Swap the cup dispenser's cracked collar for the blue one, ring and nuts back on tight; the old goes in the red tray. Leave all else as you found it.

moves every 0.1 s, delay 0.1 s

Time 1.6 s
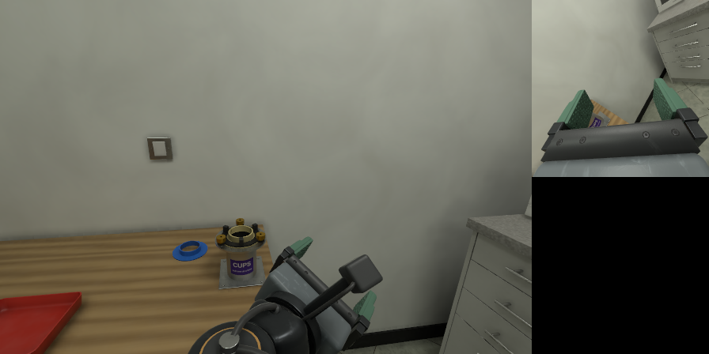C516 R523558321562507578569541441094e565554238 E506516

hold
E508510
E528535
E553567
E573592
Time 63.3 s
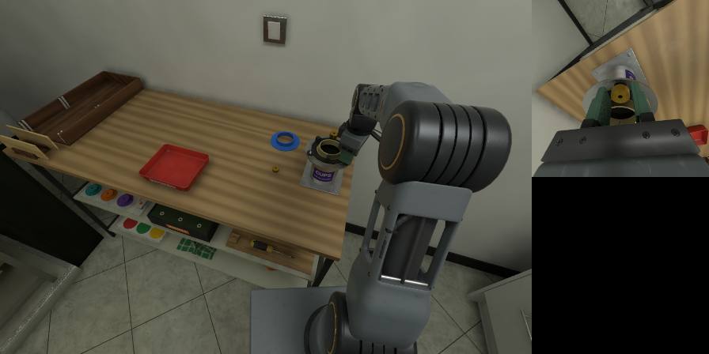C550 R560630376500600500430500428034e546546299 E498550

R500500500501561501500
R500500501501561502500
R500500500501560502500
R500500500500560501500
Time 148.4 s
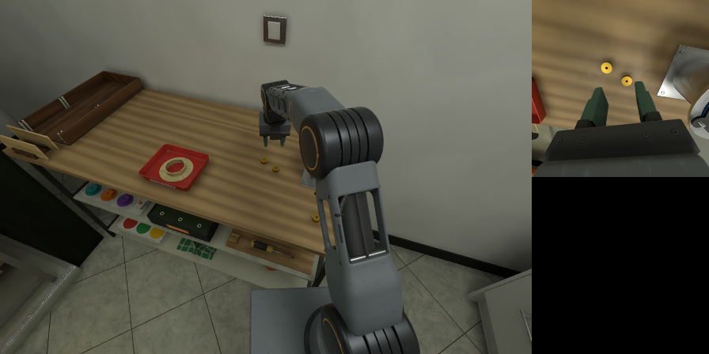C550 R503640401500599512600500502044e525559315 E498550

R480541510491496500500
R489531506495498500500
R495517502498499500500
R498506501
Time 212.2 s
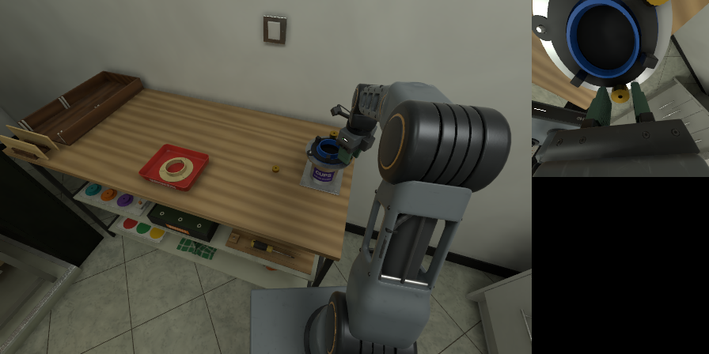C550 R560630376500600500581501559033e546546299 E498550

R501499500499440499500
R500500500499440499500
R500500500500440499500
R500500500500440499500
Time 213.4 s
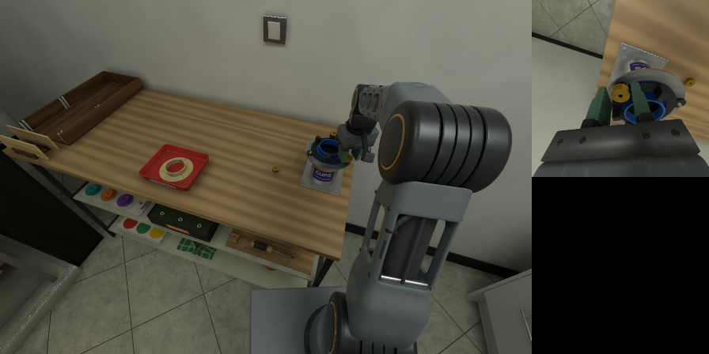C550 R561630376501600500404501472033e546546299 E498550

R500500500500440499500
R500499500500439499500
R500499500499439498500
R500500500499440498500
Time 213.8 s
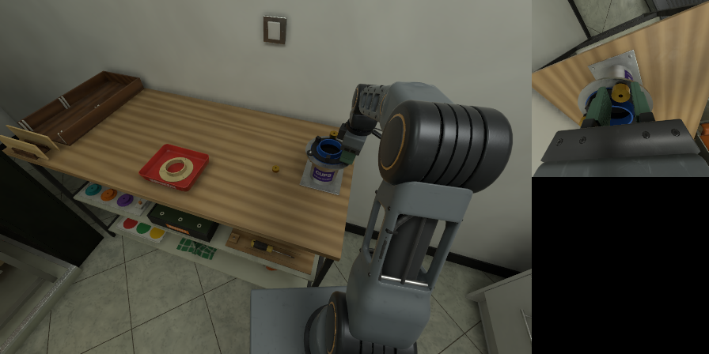C550 R561630376500600500463500407033e546546299 E498550

R500500500500440499500
R500500500500440499500
R500500500499440499500
R500500500499440499500
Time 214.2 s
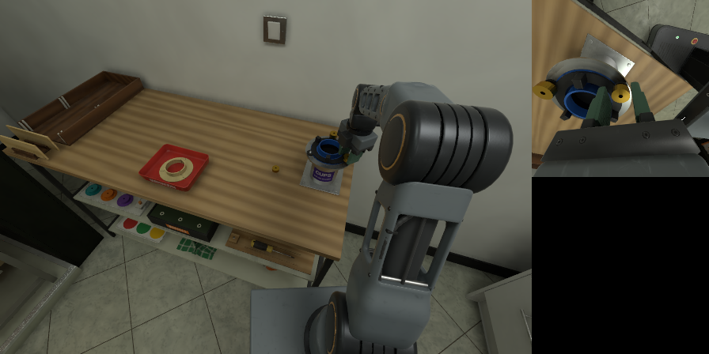C550 R561630376500600501549500413033e546546299 E498550

R500500500500444499484
R500500500500465500500
R500500500500492500500
R500500501500524500500
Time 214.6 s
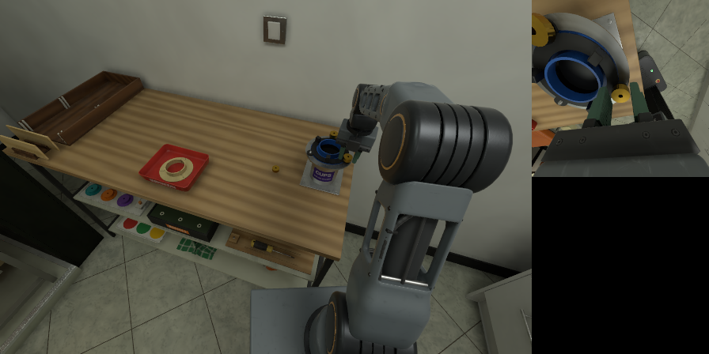C550 R560630376500600500591501458031e546546299 E498550

R500500500500548501500
R500500500501559501500
R500500500501561501500
R500500501501561501500
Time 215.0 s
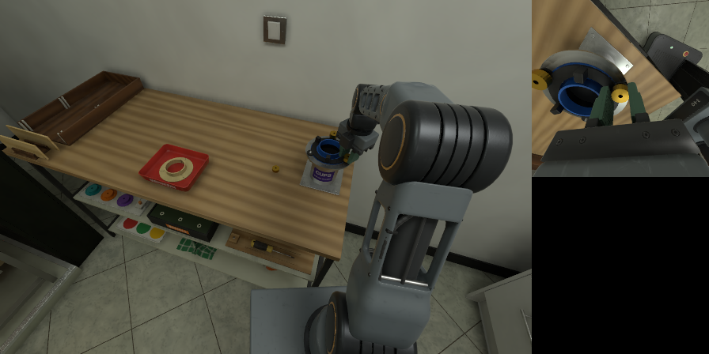C550 R561630376500600500544500410025e546546299 E498550

R500500501501560502500
R500500501501560502500
R500500501501561501500
R500500501501561501500
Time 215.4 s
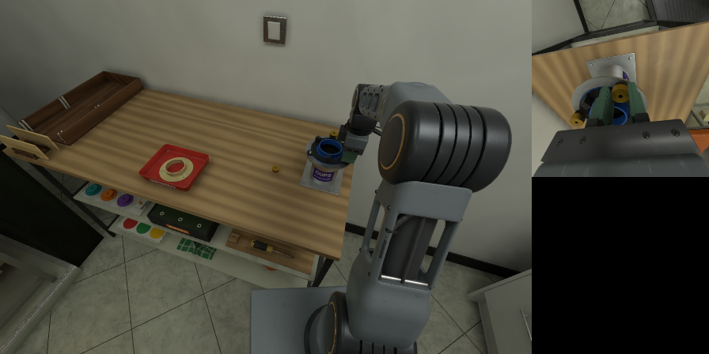C550 R561630376500600500468500405025e546546299 E498550

R500501501501560501500
R500501501501560501500
R500501501501560501500
R500501501501561501500
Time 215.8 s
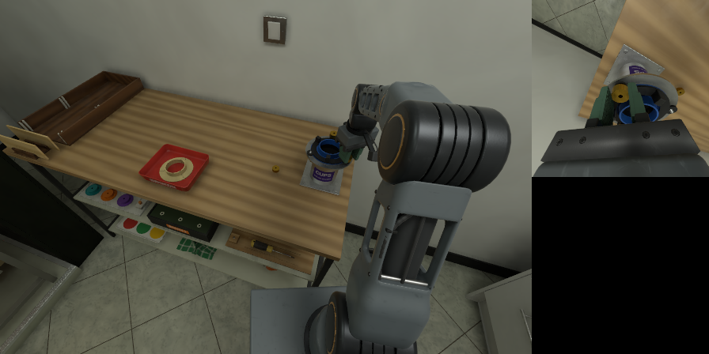C550 R561630376500600499406500466025e546546299 E498550

R500501502501561501500
R500501502501560501500
R500501501501560501500
R501501501502561502500
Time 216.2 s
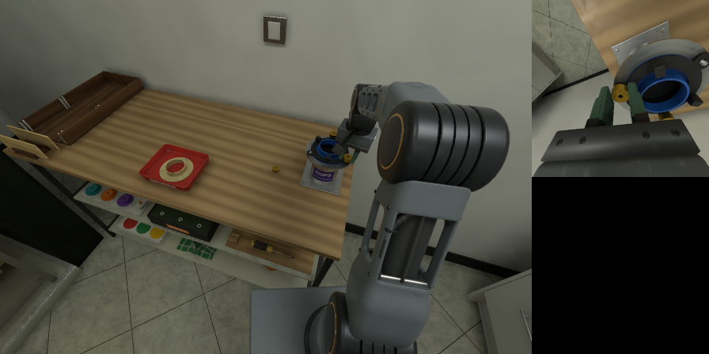C550 R560630376501600499421502561025e546546300 E498550

R501501501502561502500
R501501501501560501500
R501501501501560501500
R501501501501560501500
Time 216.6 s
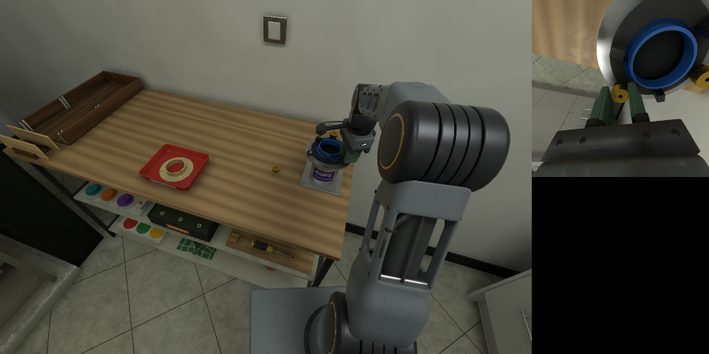C550 R560630376500600499488501599025e546546300 E498550

R501501501501561501500
R501501501501561501500
R501501501502561501500
R501501500501560501500
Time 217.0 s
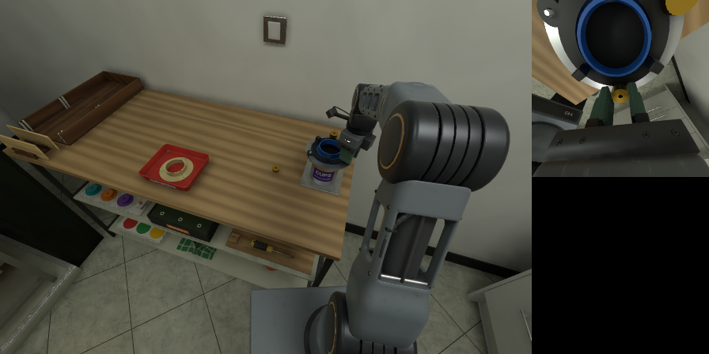C550 R560630376499600499577501563025e546546300 E498550

R500501500501556501500
R500501500500536500500
R500501500500514500500
hold
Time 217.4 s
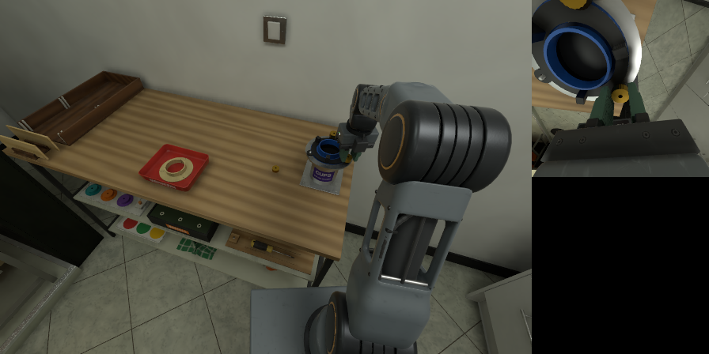C550 R560630376500600500600500503025e546546299 E498550

hold
R500500500500498500510
R500500500500494500508
R500500500500476500500
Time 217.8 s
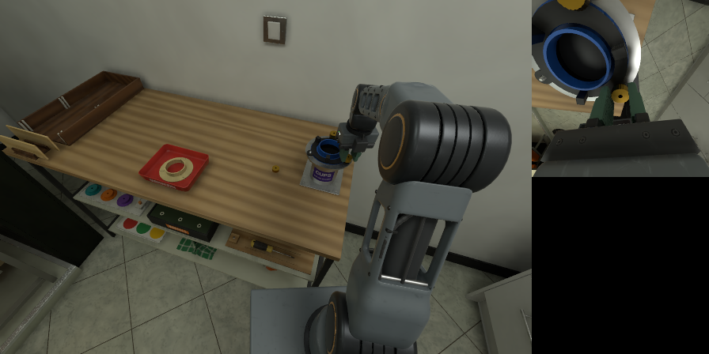C550 R560630376500600500600500503025e546546299 E498550

R500500500500456499500
R500500500500446499500
R500500500499444499500
R501500500499444499500
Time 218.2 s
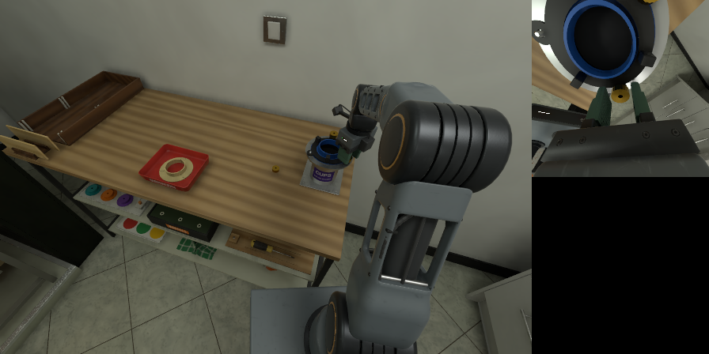C550 R560630376500600500578500563033e546546299 E498550

R500500500500445499500
R500500500500445499500
R500500500499444499500
R500500500499444499500
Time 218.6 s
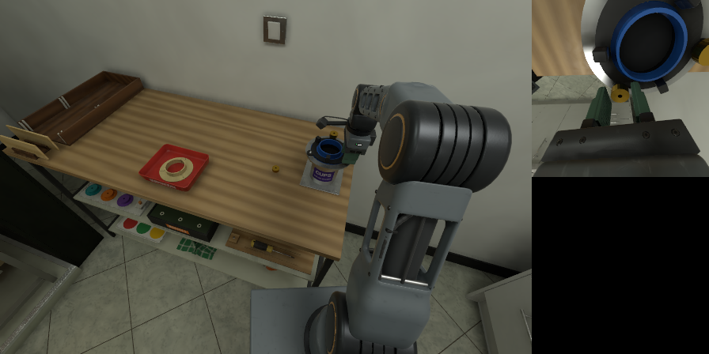C550 R561630376500600500506500600033e546546299 E498550

R500500500500445499500
R500500500500445499500
R500500500499445499500
R500500500499445499500
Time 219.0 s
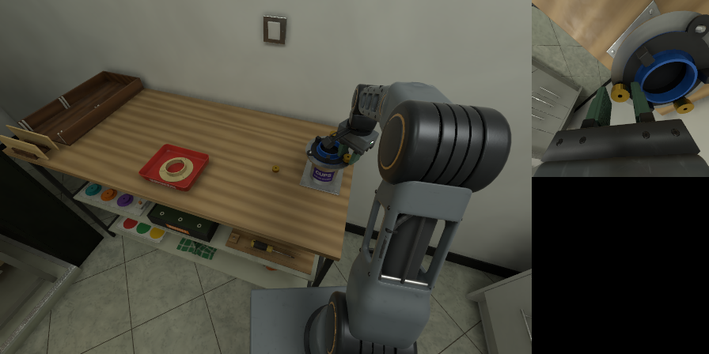C550 R561630376500600500431500573033e546546299 E498550

R500500500500444499500
R500500500500444499500
R500500500499445499500
R500500500499445499500
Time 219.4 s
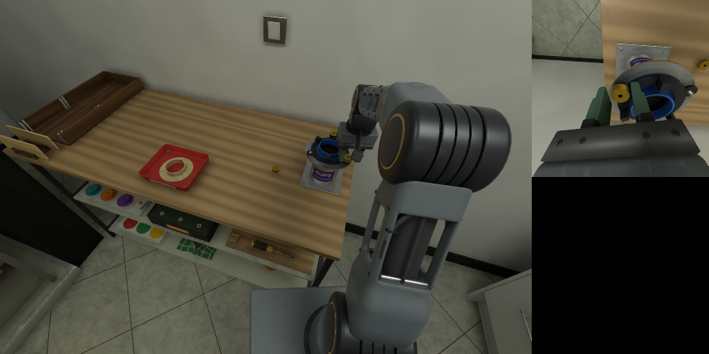C550 R561630376500600500400500499033e546546299 E498550

R500500500500444499500
R500500500500444499500
R500500500500445499500
R500500501500445499500
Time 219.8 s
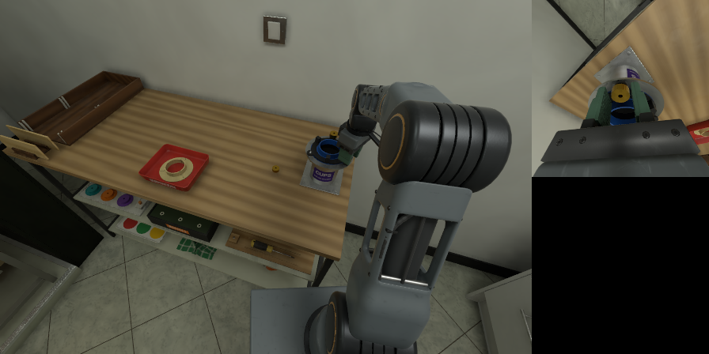C550 R560630376500600500426500433033e546546299 E498550

R500500500500445499500
R500500500500445498500
R500500500500448498479
R500499500499468499500
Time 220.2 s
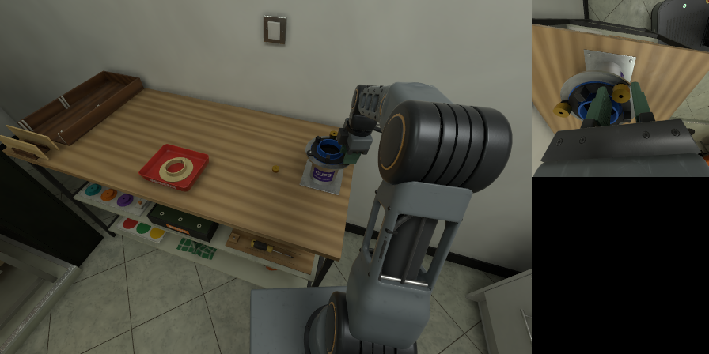C550 R560630376500600501508501400033e546546299 E498550

R500500500499494500500
R500500500500522501500
R500500500501544501500
R500500501501554501500
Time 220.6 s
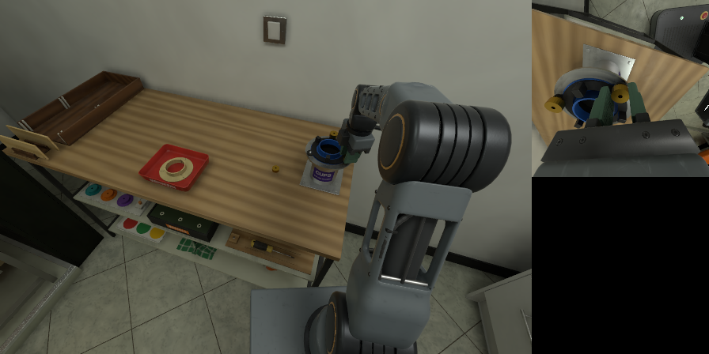C550 R561630376500600500513500401026e546546299 E498550

R500500501501555501500
R500500501501555501500
R500500501501556501500
R500500501501556501500
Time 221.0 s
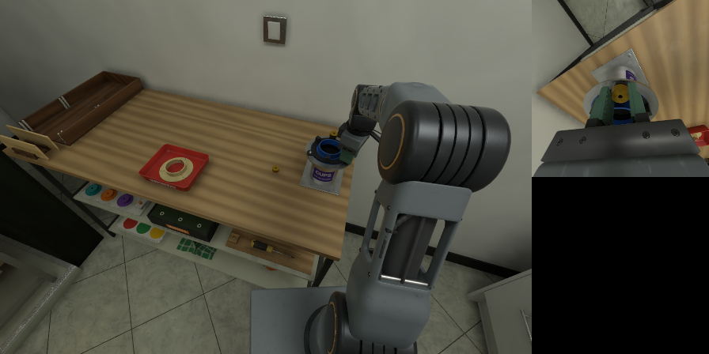C550 R561630376501600500437500422025e546546299 E498550

R500500501501555501500
R500500501501555501500
R500500501501556501500
R500500501501556501500
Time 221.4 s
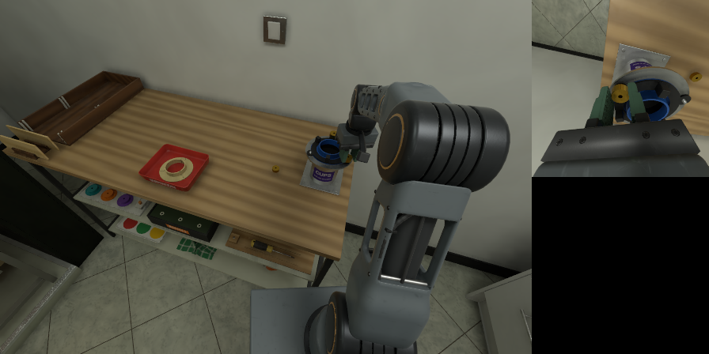C550 R561630376501600499400501503025e546546299 E498550

R500500501501556502500
R500500501502556502500
R500500501502553501500
R500500501501541501500
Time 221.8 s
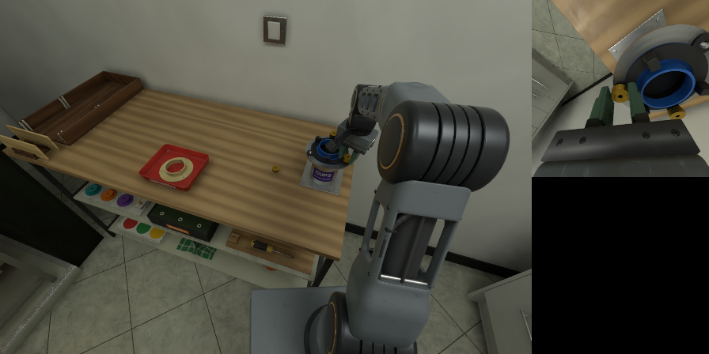C550 R560630376501600499434501575025e546546300 E498550

R500500500500494500500
hold
hold
hold
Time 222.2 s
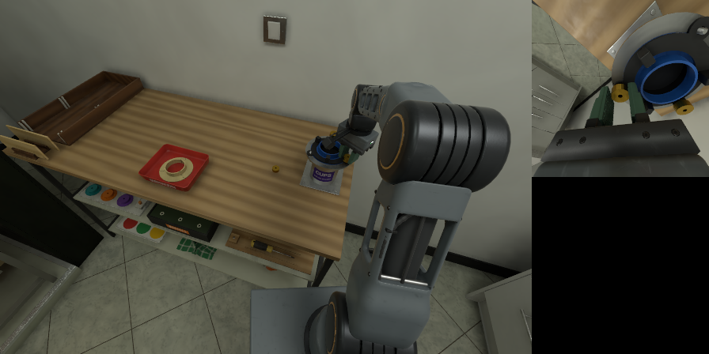C550 R561630376501600499438501578025e546546299 E498550

hold
R500500500500506500500
R500500500500513500500
R500500500500518500500
R500500500500518501500
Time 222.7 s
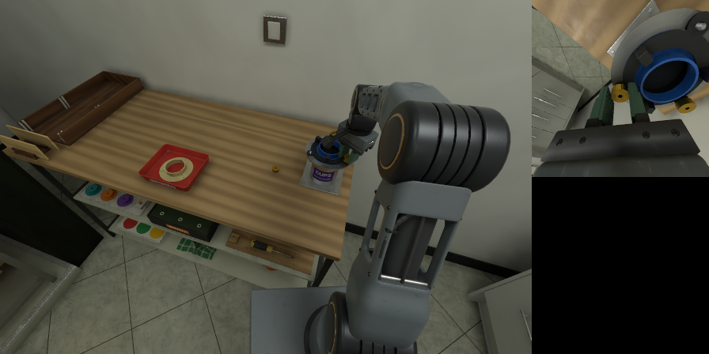C550 R561630376501600499444501583025e546546299 E498550

R500500500500512501500
R500500500500506500500
hold
hold
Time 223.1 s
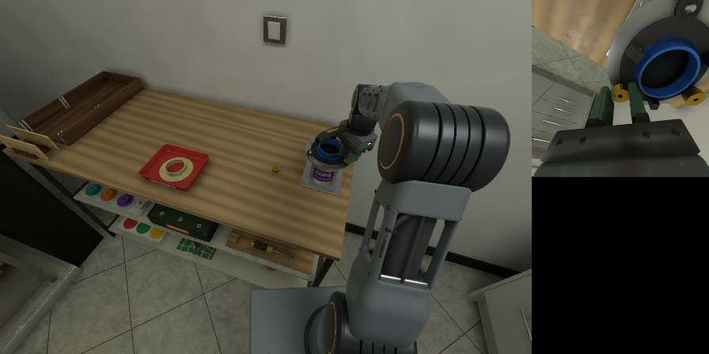C550 R561630376500600499458501591026e546546299 E498550

R500500500500502500515
hold
R500500500500501500500
hold
hold
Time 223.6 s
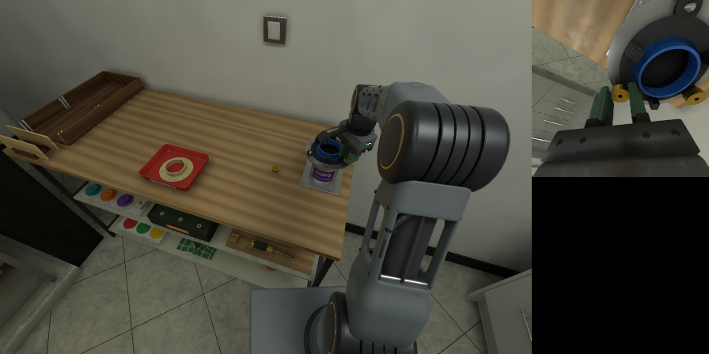C550 R561630376501600499458501591026e546546299 E498550

hold
R500499500
R500491500
R499481500501497500503
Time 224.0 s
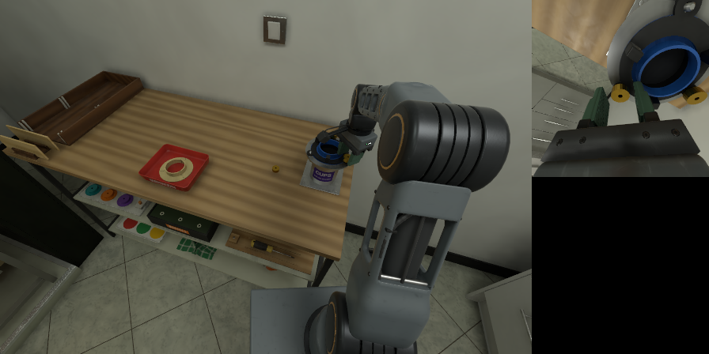C550 R560630376501600499459501591041e546546299 E498550

R492471502501483500500
R485467505500467500500
R478475507499458500500
R474486509499455499500
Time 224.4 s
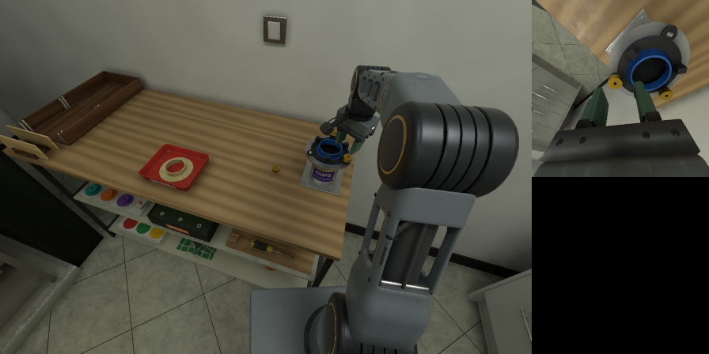C550 R557619377500600500438500578044e545544296 E498550

R469494511500454499500
R465497512500452499500
R462499512499451499500
R459500513499451500500
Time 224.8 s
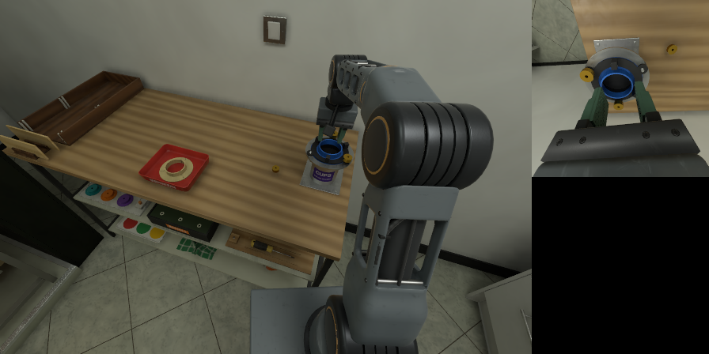C550 R542615382501600500401501511044e541545298 E498550

R458500514500451500500
R459501514500451500500
R461503513500452499500
R464507512500452499500
